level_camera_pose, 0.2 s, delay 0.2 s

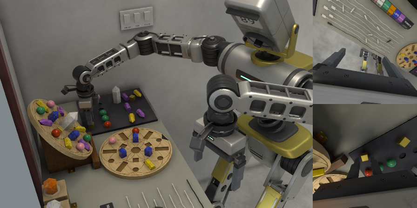R -300 876 1198, 0 100 0, -6 0 100, 31. L 118 598 608, 0 100 0, -60 0 80, 110. Base. Camera 1728, -2 56 83, 100 3 0
R425719549500600500494500600031 L530650402500600500440500580110 B500500500

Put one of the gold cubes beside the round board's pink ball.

R425724550500600500495500600031
